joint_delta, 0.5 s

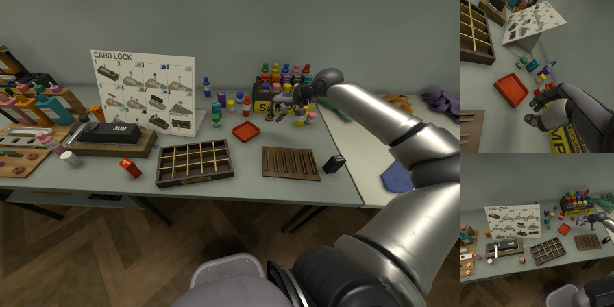R joints 125 72 64 93 -71 -56 -12, 540 -281 119, 6 4 -100, 87 49 7, 13, tips 13 27 105, 19 53 106, 5 52 105, -8 33 55. Torso joints 625. Base. Head -13 52. Camera 124 -19 492, 61 -13 -78, -22 -98 0

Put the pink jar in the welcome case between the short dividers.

R545493453441355482733499t500500500i500500500m500500500r500500500 B500500500
